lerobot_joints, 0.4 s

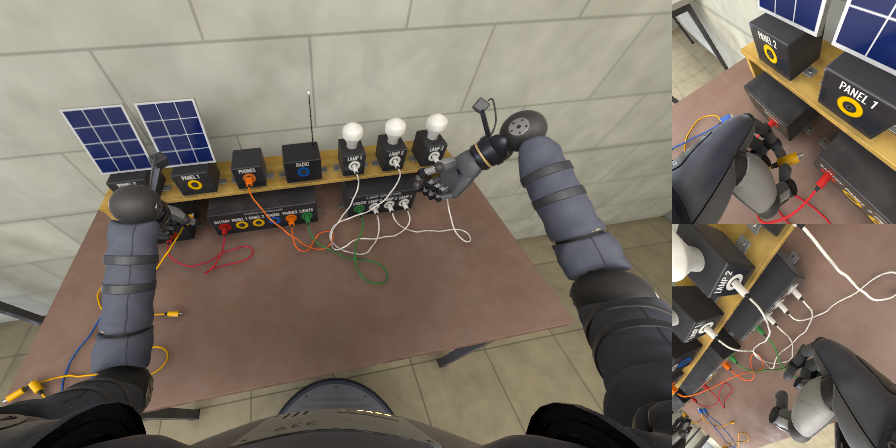R joints 45 37 -26 83 86 -95 97, 565 -181 231, -17 95 -26, 28 -20 -94, 7, tips 18 31 106, 18 63 108, 6 44 74, -10 41 66, -21 39 59. L joints 13 22 6 111 6 -99 83, 528 376 125, 35 -34 -87, -23 -93 27, 1, tips 18 -35 105, 19 -57 107, 6 -45 63, -10 -43 56, -22 -42 51. Torso joints 772. Base. Head 0 53. Camera 125 0 656, 61 0 -80, 0 -100 0
{"right_j1.pos": 44.5, "right_j2.pos": 37.4, "right_j3.pos": -25.8, "right_j4.pos": 82.8, "right_j5.pos": 85.6, "right_j6.pos": -95.1, "right_j7.pos": 97.3, "right_grip.pos": 7, "right_thumb_x.pos": 18.0, "right_thumb_y.pos": 31.5, "right_thumb_z.pos": 106.1, "right_index_x.pos": 17.7, "right_index_y.pos": 63.1, "right_index_z.pos": 107.7, "right_middle_x.pos": 6.4, "right_middle_y.pos": 43.9, "right_middle_z.pos": 74.3, "right_ring_x.pos": -9.9, "right_ring_y.pos": 40.6, "right_ring_z.pos": 65.5, "right_little_x.pos": -21.4, "right_little_y.pos": 39.0, "right_little_z.pos": 59.5, "left_j1.pos": 12.6, "left_j2.pos": 22.0, "left_j3.pos": 6.2, "left_j4.pos": 110.9, "left_j5.pos": 5.9, "left_j6.pos": -98.6, "left_j7.pos": 83.3, "left_grip.pos": 1, "left_thumb_x.pos": 18.2, "left_thumb_y.pos": -34.9, "left_thumb_z.pos": 105.1, "left_index_x.pos": 18.6, "left_index_y.pos": -57.1, "left_index_z.pos": 107.0, "left_middle_x.pos": 6.5, "left_middle_y.pos": -44.8, "left_middle_z.pos": 62.9, "left_ring_x.pos": -10.2, "left_ring_y.pos": -42.6, "left_ring_z.pos": 56.0, "left_little_x.pos": -22.0, "left_little_y.pos": -42.2, "left_little_z.pos": 50.8, "t1.pos": 772.1, "forward.pos": 0.0, "left.pos": 0.0, "turn_left.pos": 0.0, "pan.pos": 0.0, "tilt.pos": 52.7}

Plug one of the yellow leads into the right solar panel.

{"right_j1.pos": 44.6, "right_j2.pos": 37.4, "right_j3.pos": -25.8, "right_j4.pos": 82.8, "right_j5.pos": 85.6, "right_j6.pos": -95.1, "right_j7.pos": 97.2, "right_grip.pos": 8, "right_thumb_x.pos": 18.1, "right_thumb_y.pos": 31.4, "right_thumb_z.pos": 106.1, "right_index_x.pos": 17.9, "right_index_y.pos": 62.9, "right_index_z.pos": 108.4, "right_middle_x.pos": 6.3, "right_middle_y.pos": 44.1, "right_middle_z.pos": 74.5, "right_ring_x.pos": -9.9, "right_ring_y.pos": 40.6, "right_ring_z.pos": 65.7, "right_little_x.pos": -20.8, "right_little_y.pos": 39.2, "right_little_z.pos": 59.2, "left_j1.pos": 22.5, "left_j2.pos": 16.4, "left_j3.pos": 3.4, "left_j4.pos": 104.4, "left_j5.pos": -4.8, "left_j6.pos": -106.4, "left_j7.pos": 95.5, "left_grip.pos": 0, "left_thumb_x.pos": 18.8, "left_thumb_y.pos": -41.5, "left_thumb_z.pos": 101.6, "left_index_x.pos": 20.6, "left_index_y.pos": -49.6, "left_index_z.pos": 102.8, "left_middle_x.pos": 6.5, "left_middle_y.pos": -44.9, "left_middle_z.pos": 62.8, "left_ring_x.pos": -10.3, "left_ring_y.pos": -42.8, "left_ring_z.pos": 55.8, "left_little_x.pos": -21.4, "left_little_y.pos": -41.8, "left_little_z.pos": 51.1, "t1.pos": 772.1, "forward.pos": 0.0, "left.pos": 0.0, "turn_left.pos": 0.0, "pan.pos": 0.0, "tilt.pos": 52.7}
